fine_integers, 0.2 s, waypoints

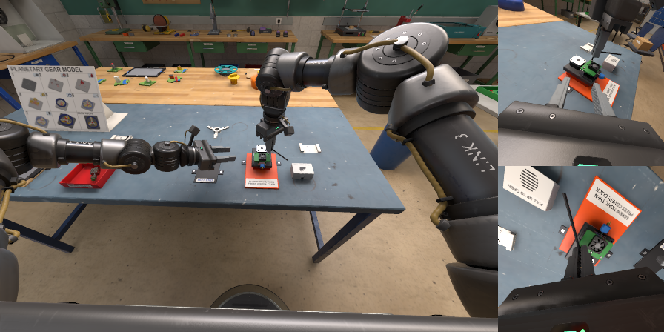R 613 -65 97, 0 0 -100, -67 74 0, 3. L 574 86 101, 44 -83 -34, -89 -46 0, 42. Base. Head 1 48. Camera 129 2 522, 68 2 -74, 3 -100 0
61288,-6492,9747,-11319,29272,-35,336,57406,8562,10072,18616,-11275,13066,4174,0,0,0,260,8294

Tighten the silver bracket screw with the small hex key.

61221,-6431,9679,-6201,30858,11,0,57436,8558,10084,18616,-11273,13065,4174,2,0,1,262,8289
